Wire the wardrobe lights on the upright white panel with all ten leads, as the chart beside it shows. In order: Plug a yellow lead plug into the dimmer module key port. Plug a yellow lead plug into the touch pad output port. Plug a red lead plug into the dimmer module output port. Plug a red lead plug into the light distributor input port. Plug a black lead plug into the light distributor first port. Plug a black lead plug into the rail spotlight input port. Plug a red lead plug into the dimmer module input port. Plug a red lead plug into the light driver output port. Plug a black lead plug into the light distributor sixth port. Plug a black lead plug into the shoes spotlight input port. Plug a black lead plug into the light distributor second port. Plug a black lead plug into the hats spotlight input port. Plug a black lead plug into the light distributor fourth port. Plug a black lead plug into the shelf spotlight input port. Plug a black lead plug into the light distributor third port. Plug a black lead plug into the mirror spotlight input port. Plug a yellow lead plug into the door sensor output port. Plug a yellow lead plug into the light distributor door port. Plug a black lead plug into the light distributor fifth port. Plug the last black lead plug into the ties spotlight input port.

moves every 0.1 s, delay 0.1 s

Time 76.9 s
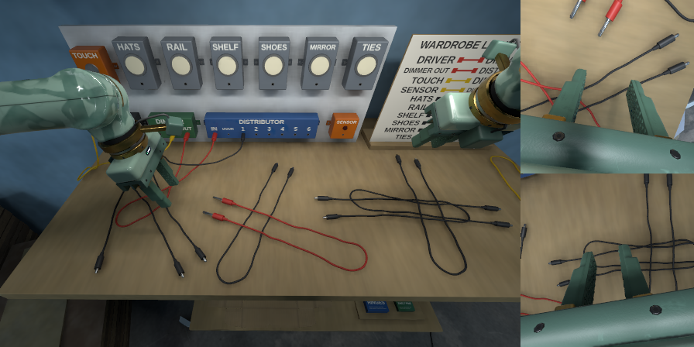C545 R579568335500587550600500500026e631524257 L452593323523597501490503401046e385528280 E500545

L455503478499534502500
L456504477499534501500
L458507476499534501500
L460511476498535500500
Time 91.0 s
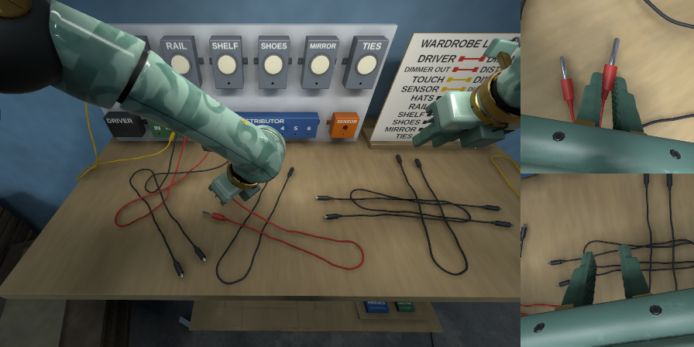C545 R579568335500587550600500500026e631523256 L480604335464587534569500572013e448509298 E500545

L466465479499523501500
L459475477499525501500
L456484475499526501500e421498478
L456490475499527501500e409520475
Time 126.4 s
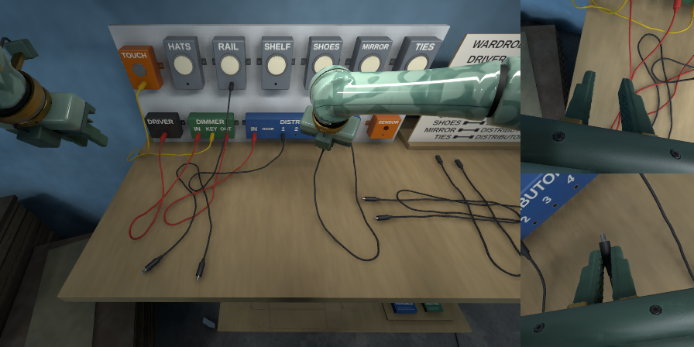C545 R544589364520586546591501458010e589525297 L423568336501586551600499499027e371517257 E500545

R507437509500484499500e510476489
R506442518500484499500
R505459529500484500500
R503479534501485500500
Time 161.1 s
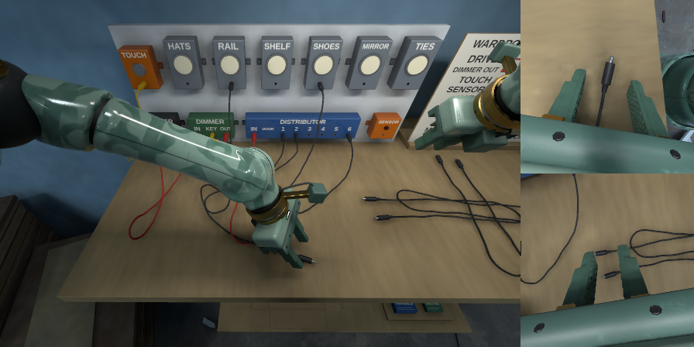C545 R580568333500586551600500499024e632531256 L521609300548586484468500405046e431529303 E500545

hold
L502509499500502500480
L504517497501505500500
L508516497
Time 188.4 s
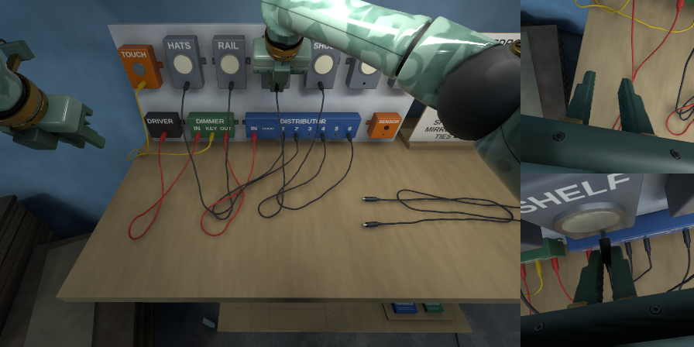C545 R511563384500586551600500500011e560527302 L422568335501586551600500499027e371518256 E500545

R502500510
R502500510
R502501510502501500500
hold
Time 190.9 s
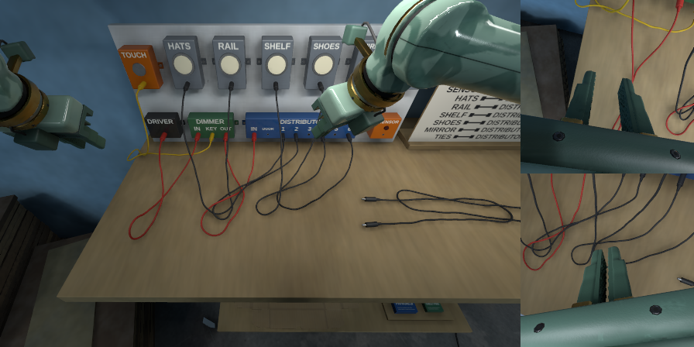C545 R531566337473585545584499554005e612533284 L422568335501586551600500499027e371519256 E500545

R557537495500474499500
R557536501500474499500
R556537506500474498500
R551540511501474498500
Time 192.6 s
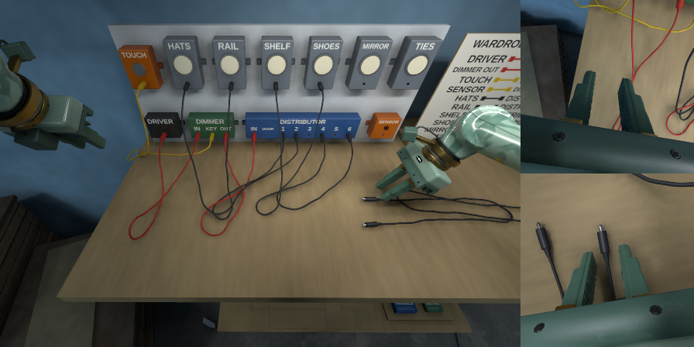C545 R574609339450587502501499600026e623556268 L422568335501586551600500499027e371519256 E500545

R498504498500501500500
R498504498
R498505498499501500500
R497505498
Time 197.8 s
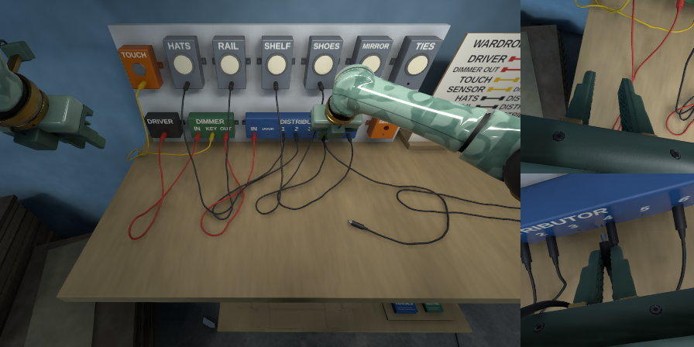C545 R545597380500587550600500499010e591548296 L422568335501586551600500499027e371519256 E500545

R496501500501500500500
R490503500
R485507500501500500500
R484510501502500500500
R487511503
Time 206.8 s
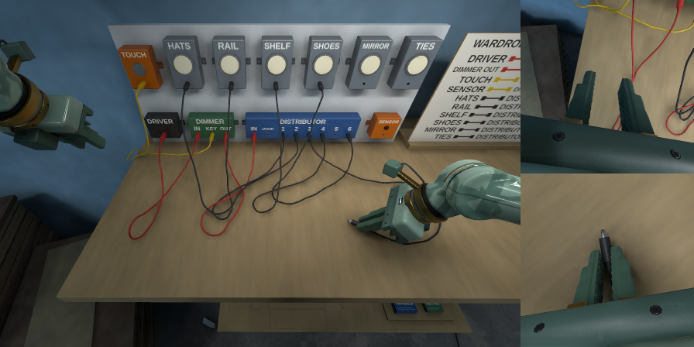C545 R557613318457587524550500587011e632551255 L422568335501586551600500499027e371519256 E500545

R500458500500504500500
R501449501500513500500
R501444501500522501500
R502443502499528501500
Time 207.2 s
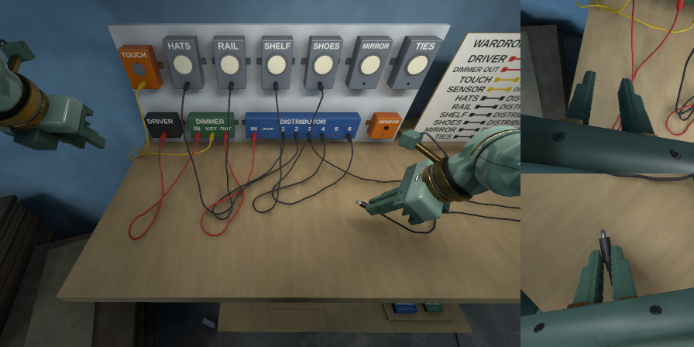C545 R558597319459587528557500582011e633545254 L422568335501586551600500499027e371519256 E500545

R502443502499532501500
R502443502499534501500
R502445502499534500500e490472521
R503451502499534500500e488468522
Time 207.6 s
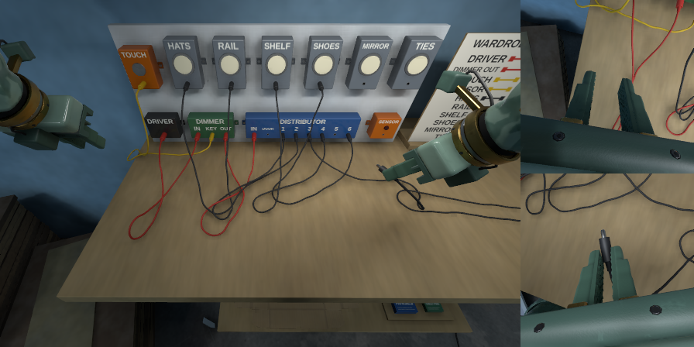C545 R559574320475587543587500549011e632538256 L422568335500586551600500499027e371519256 E500545

R503459501499533500500e485467521 Le500500500
R502472500499526500500
R501483500500517500500
R501492500500509500500
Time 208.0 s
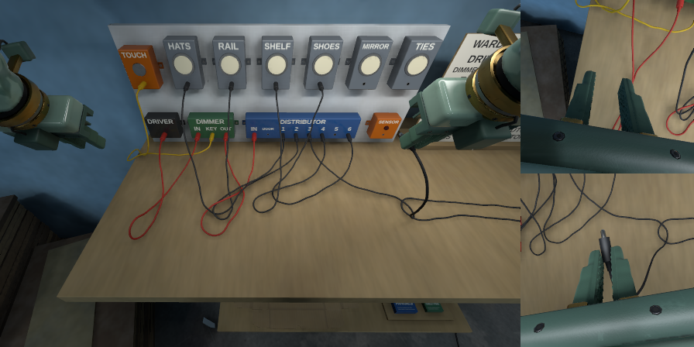C545 R560556320498587550600500504011e627525265 L422568335500586551600500499027e371519256 E500545

hold
hold
R500499500
B500499500
B500492500
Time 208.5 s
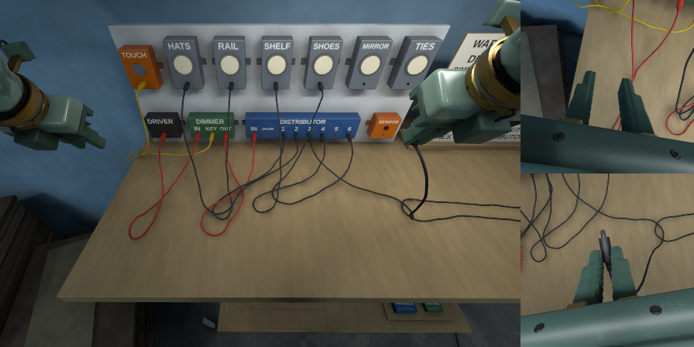C545 R561554320501587550600500499011e626523266 L422568335501586551600500499027e371519256 E500545

B501480500
B501467501
B501457501
B501453501
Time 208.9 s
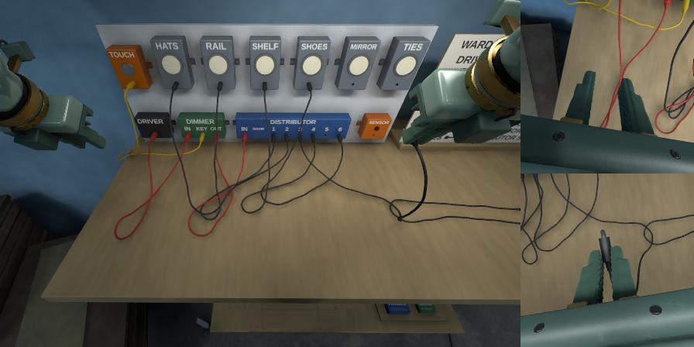C545 R561554320501587550600499499011e624522266 L422569335501586551600500499027e369519256 E500545

B501454501
B501461501
B501472501
B500486500
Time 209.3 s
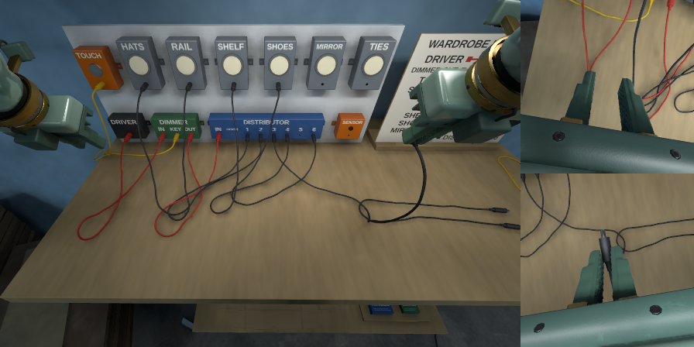C545 R560554321501587550600500499011e623523266 L422568335500586551600500499027e368519256 E500545

hold
hold
hold
hold
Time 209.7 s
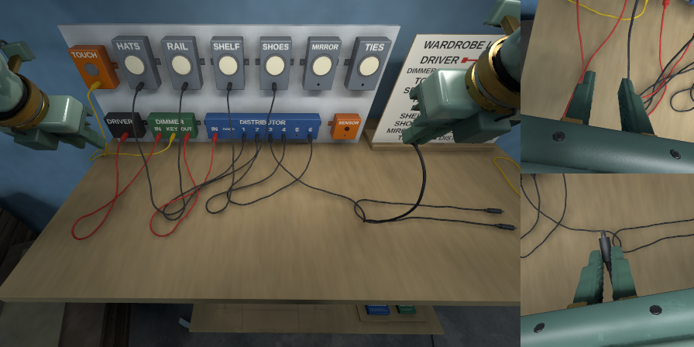C545 R561554321501587550600500499011e626523266 L422568335501586551600500499027e371519256 E500545

hold
hold
hold
hold
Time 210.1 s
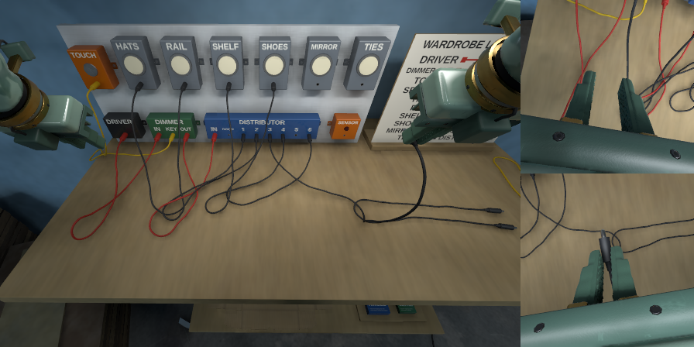C545 R561554321501587550600500499011e626523266 L422568335501586551600500499027e371519256 E500545

hold
R498500506
R494500514
R489500528
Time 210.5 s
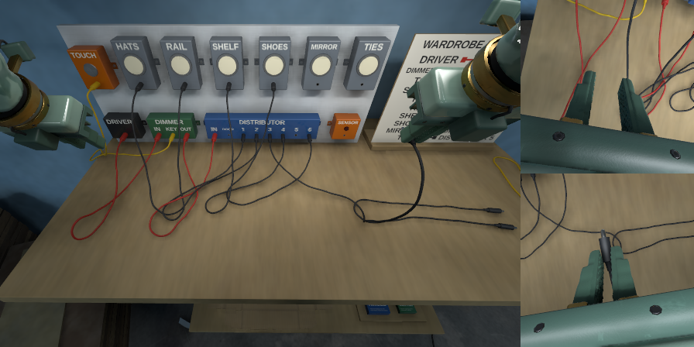C545 R560554322501587550600500499011e625523267 L422568335500586551600500499027e371519256 E500545

R484500539
R481500548
R479501552
R479501554
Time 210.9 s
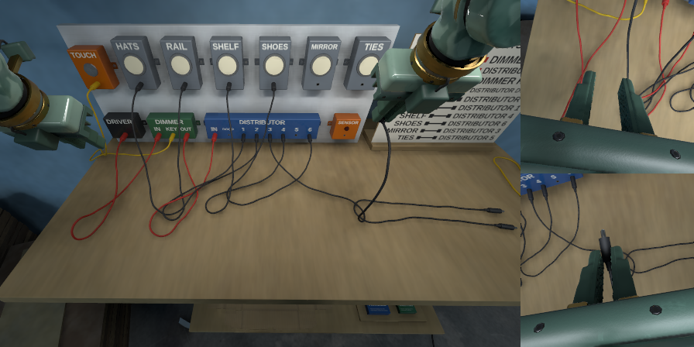C545 R553555339501587549600499499011e617522277 L422568335500586551600500499027e371519256 E500545

R481501555
R485502555
R489504555
R494506549
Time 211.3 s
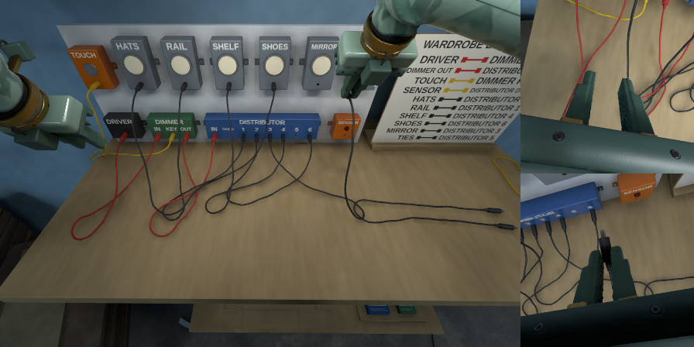C545 R546556363501588548600499499011e602524290 L422568335500586551600500499027e371519256 E500545

R498506541
R500503528
R501502517
R501500507
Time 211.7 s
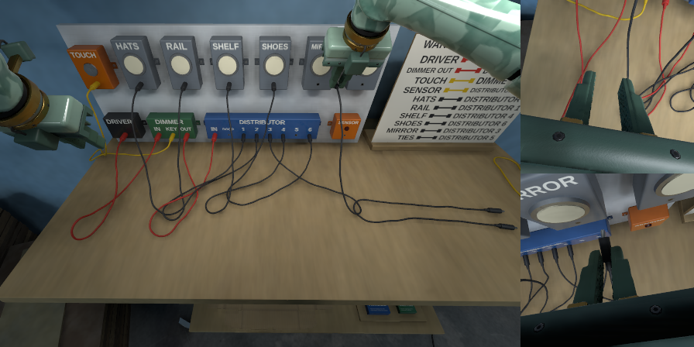C545 R545558378501587549600500499011e590528296 L422568335500586551600500499027e371519256 E500545

hold
hold
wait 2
R500499500
R500498500
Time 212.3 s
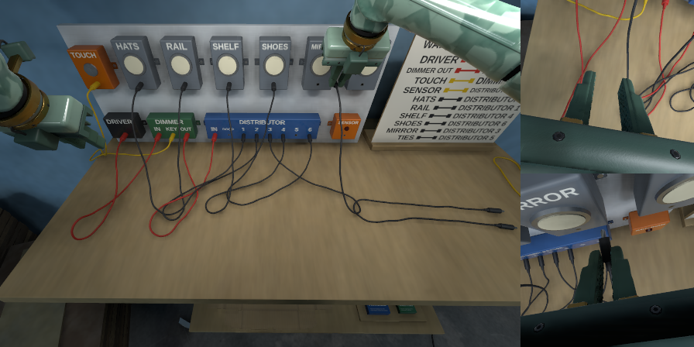C545 R545558379501587550600500499011e589528297 L422568335501586551600500499027e371519256 E500545

hold
hold
hold
R495501500501500500500
R489502500502500500500
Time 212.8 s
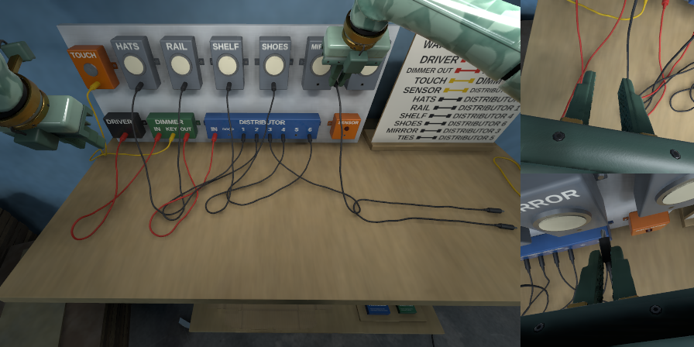C545 R545558379501587550600500499011e589528297 L422568335501586551600500499027e371519256 E500545

R485507500503500500500
R484510500503500501500
R487512502502500501500
R492510504502500500500
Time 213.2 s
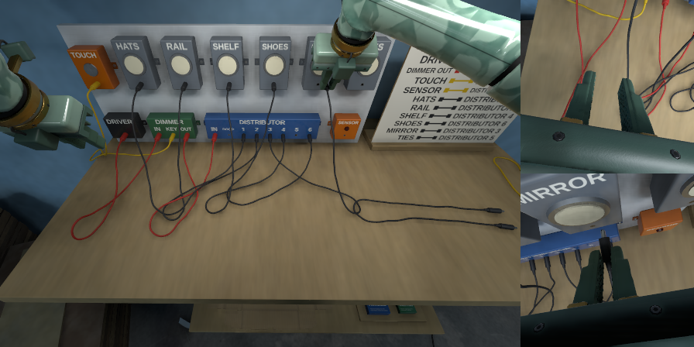C545 R539561380501585553600500499011e587530298 L422568335501586551600500499027e371519256 E500545

R497506505
R499502505
R500499506
R501499507
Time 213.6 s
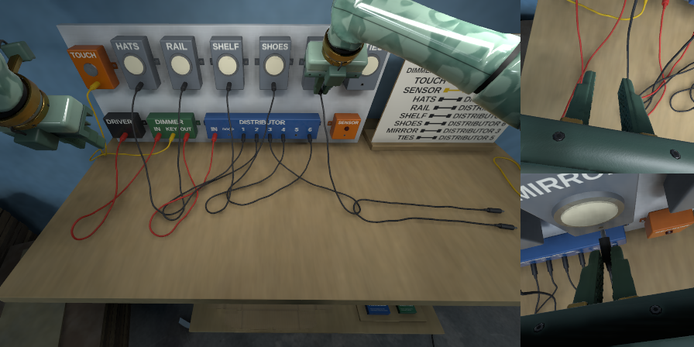C545 R537564382501584554600500499011e585531299 L422568335501586551600500499027e371519256 E500545

R501499508
R501500510
R501500512
R502500513
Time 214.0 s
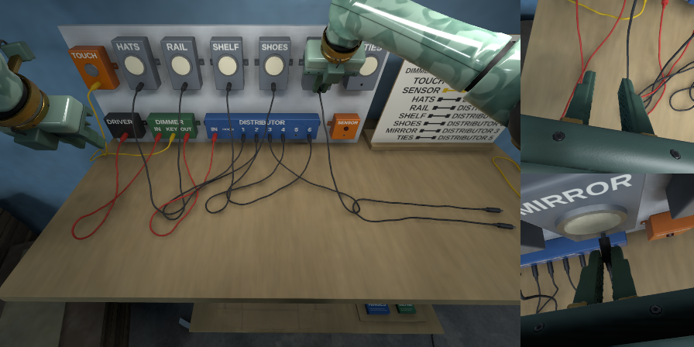C545 R537564384500585553600500499011e582532301 L422568335500586552600500499027e371519257 E500545

R502500513
hold
hold
hold
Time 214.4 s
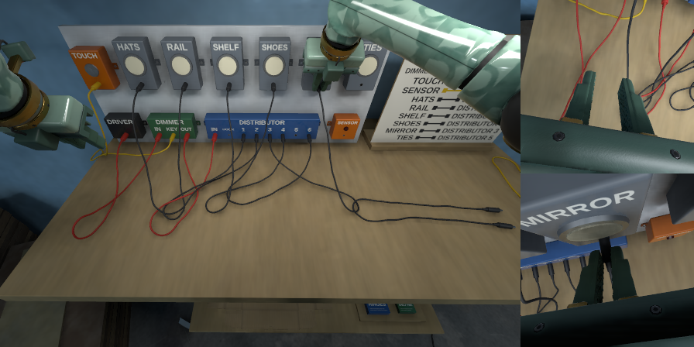C545 R537563386500585552600500499011e580531301 L422568335501586552600500499027e371519257 E500545

R501501505
R501500501503501500514
R500499500
hold
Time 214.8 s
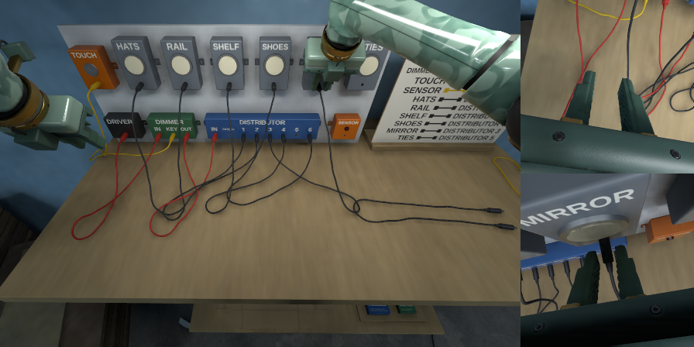C545 R537563385501585553600500498025e582531300 L422568335501586551600500499027e371519256 E500545

R500498498
R500498498
R500493496
R500487490
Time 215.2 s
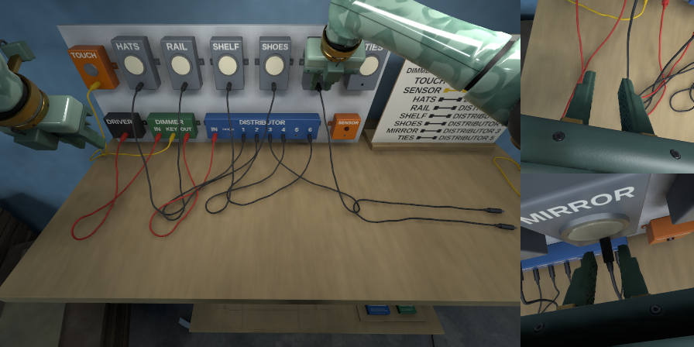C545 R537563384501584554600500498025e582531300 L422568335501586551600500499027e371519256 E500545

R502480474500499500500
R503478459500497500522
R507483447500490500500
R512491441499482500500
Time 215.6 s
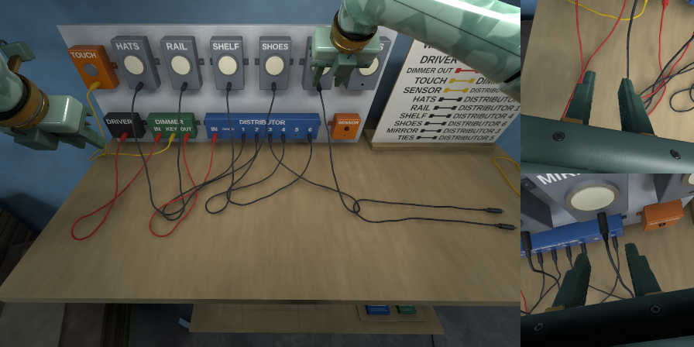C545 R538555372499584555600500502047e590528297 L422568335501586551600500499027e371519256 E500545

R521501441499475499500
R529508445500470498500
R537513452500467498500
R544516458499466498500
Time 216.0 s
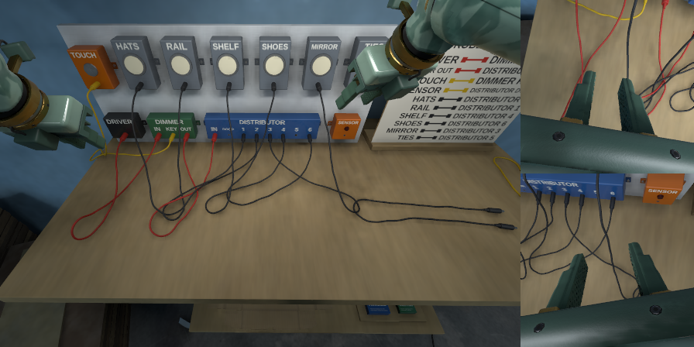C545 R547556349480584551592498539047e612532283 L422568335501586551600500499027e371519256 E500545

R549519463497467497500
R552520467496467495500
R555521470494467492500
R557522472493467489500
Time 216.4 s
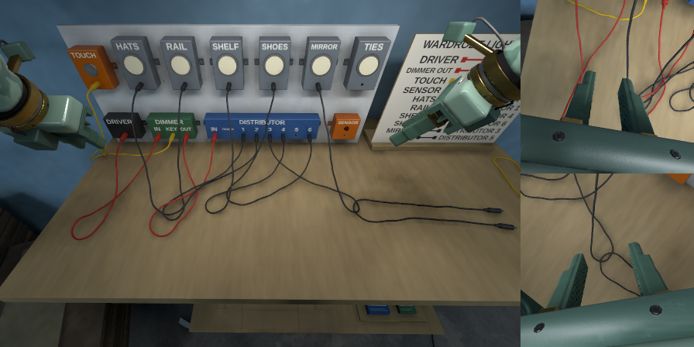C545 R568564333464587533564497577047e629539263 L422568335501586551600500499027e370519256 E500545

R559523474494467487500
R560523476495467486500
R561523477496467486500
R561523479498467486500
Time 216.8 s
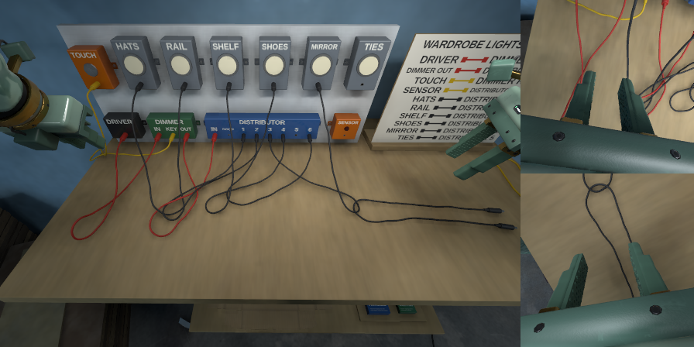C545 R592573323469595509520497598047e634540253 L422568335501586551600500499027e370519256 E500545

R561523480499467490500
R560524481500467494500
R560525482500467496500
R560526483500466497500
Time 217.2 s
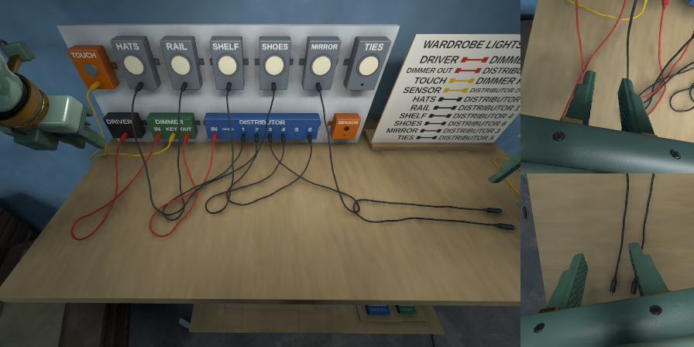C545 R617583315479598497472497596047e636541246 L422568335501586551600500499027e371519256 E500545

R559527484500466498500
R558528484499467500500
R555531483494467504500
R552534483490467506500e488515531
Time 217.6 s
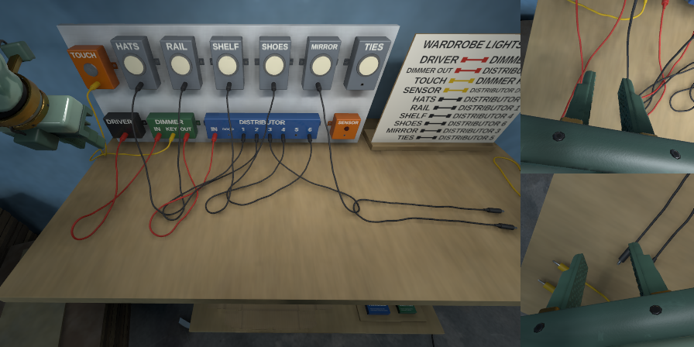C545 R641595308482597485430498572047e637543244 L422568335501586551600500499027e371519256 E500545

R542535485487467507500e481516543
R531532487486468505500
R518524491488474503500
R508516495492482501500
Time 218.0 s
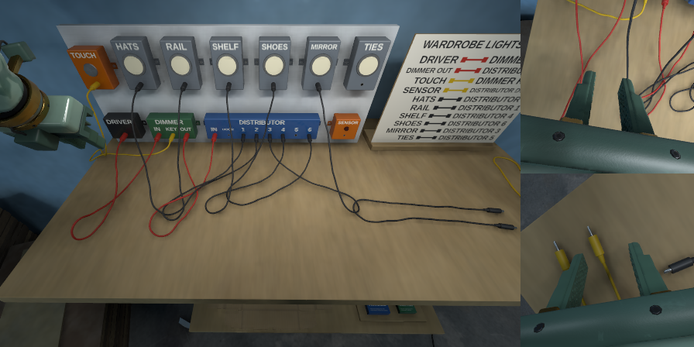C545 R657608303484590460406498534047e629550261 L422568335500586551600500499027e370519256 E500545

R503508498496491500500
hold
hold
hold
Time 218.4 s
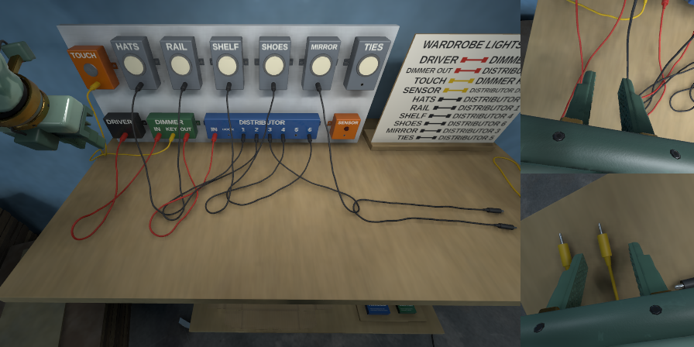C545 R659611302488588454403499523047e624553268 L422568335500586551600500499027e371519256 E500545

R500500499500500500480
R500502497499499500500
R500503496498498500500
R501504496498498499500
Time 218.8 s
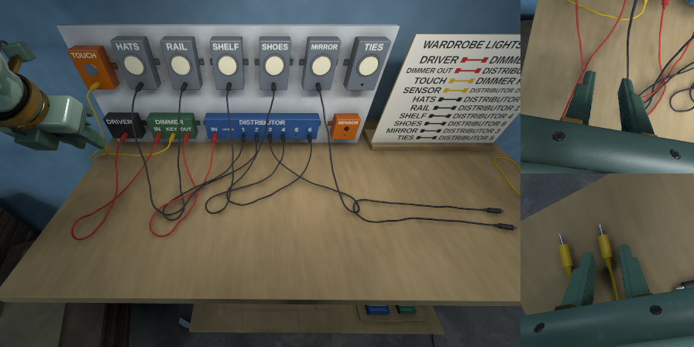C545 R659612301489587453402499522027e625553268 L422568335501586551600500499027e371519256 E500545

R500504496498498499500
R500504496
R499505497
R499504497
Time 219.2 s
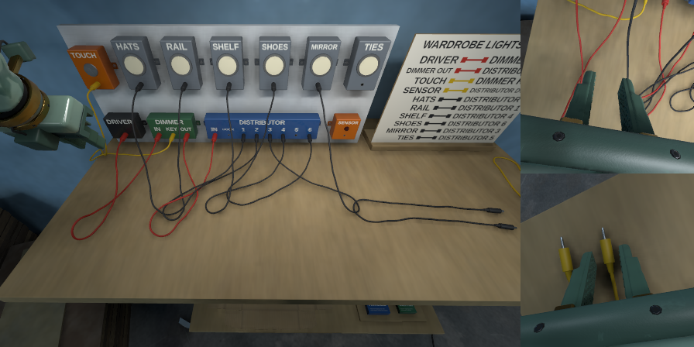C545 R659613300491586450402501520027e625554267 L422568335501586551600500499027e371519256 E500545

R499503496
R499502495
R500499500
hold
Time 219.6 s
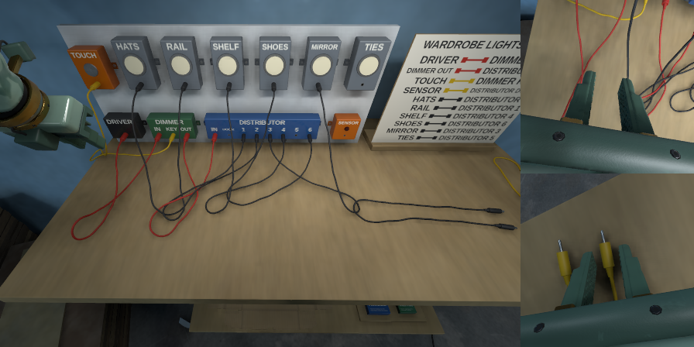C545 R658614299491587451402501520027e626555265 L422569335501586551600500499027e371519256 E500545

hold
R500500499
hold
hold
R500499500500500500474
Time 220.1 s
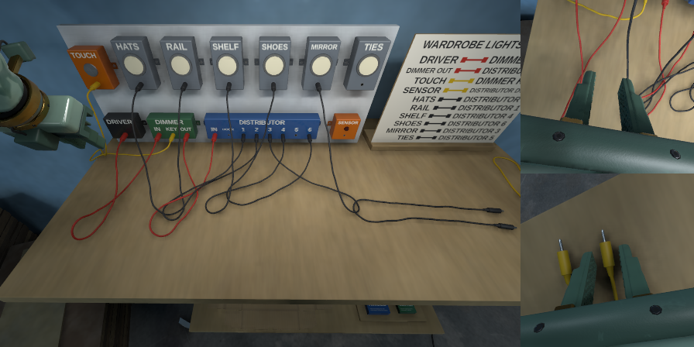C545 R658614299491586451402501520027e625555266 L422568335501586551600500499027e371519256 E500545

hold
hold
hold
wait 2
R499494500
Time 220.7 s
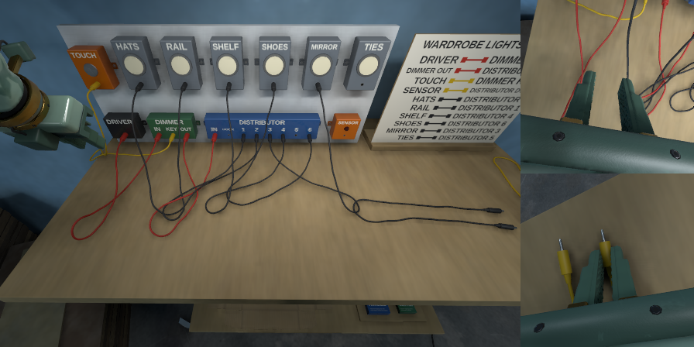C545 R659614299491586450402501520010e625555266 L422568335501586551600500499027e371519256 E500545

R498488501
R492479504501502500500
R484474509502505500500
R475474516506513499500
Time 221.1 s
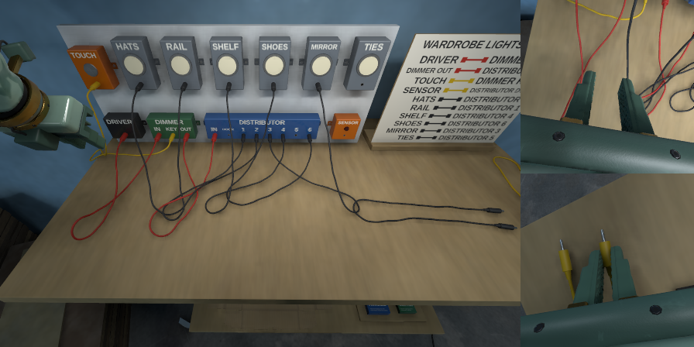C545 R656608301490587452402501521010e627553264 L422568335500586551600500499027e370519256 E500545

R468477522510521497500
R465481525513528495500
R463485527514532494500
R463488528513533493500
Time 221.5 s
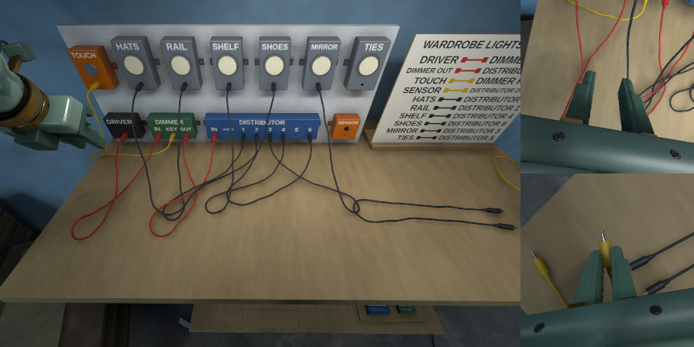C545 R643600310484594470414502551010e631547258 L422568335501586551600500499027e371519256 E500545

R463491527510533494500
R462492526505533497500
R461493526502534500500
R461494526501534501500
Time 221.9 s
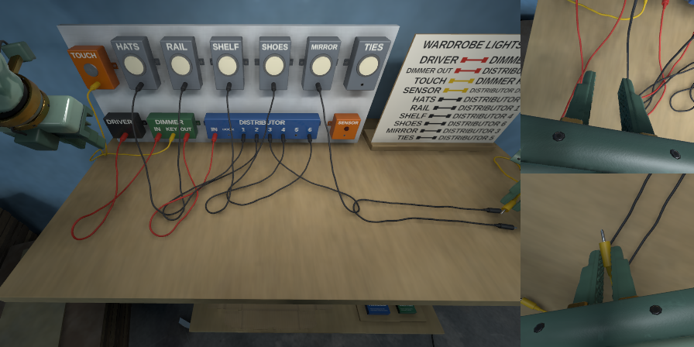C545 R627596321482598489448500585010e633546254 L422568335500586551600500499027e371519256 E500545

R461495525500533501500
R460496525500532503500
R461496525500532506500
R461496526500533510500e494499511
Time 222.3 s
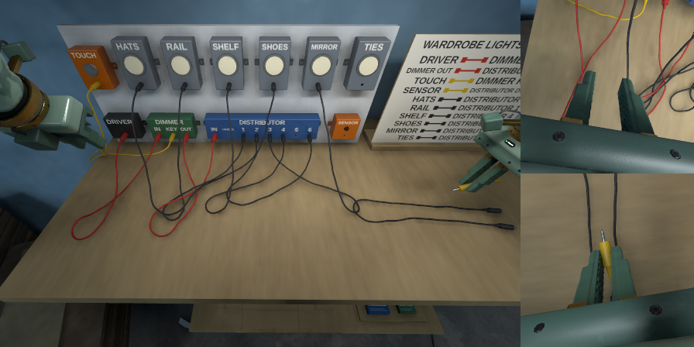C545 R611595332477597499493500600010e631546260 L422568335500586551600500499027e371519256 E500545

R461497527502533512500
R462497528504532512500
R462497529505532512500
R464498531506533511500
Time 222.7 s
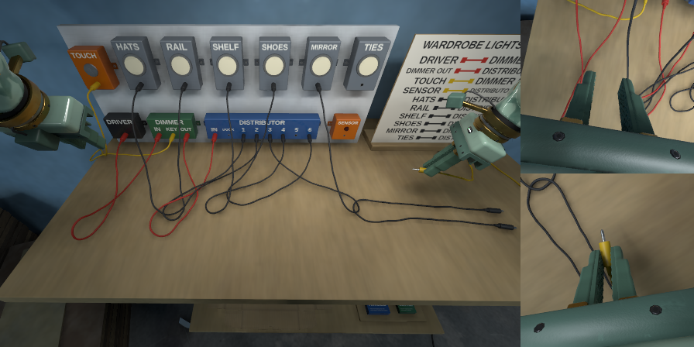C545 R594594344466593515540500592010e628547264 L422569335500586551600500499027e371519256 E500545

R466499533507533510500
R468500534506532507500
R472501534503532504500
R476503536501533501500
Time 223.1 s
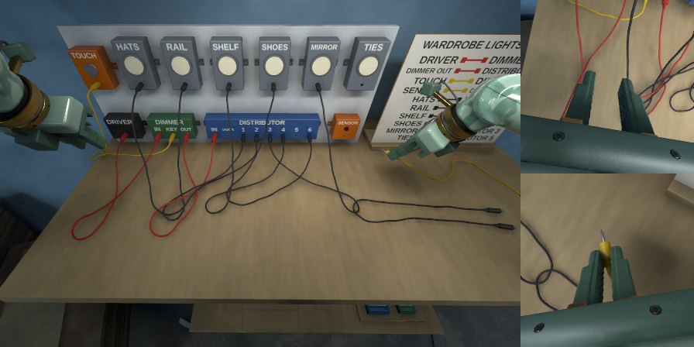C545 R580594358468587538578501563010e625549268 L422569335500586551600500499027e371519256 E500545

R481505538501533500500
R488505535501533500500
R495505530500531500500e474496526
R500503521500524500500
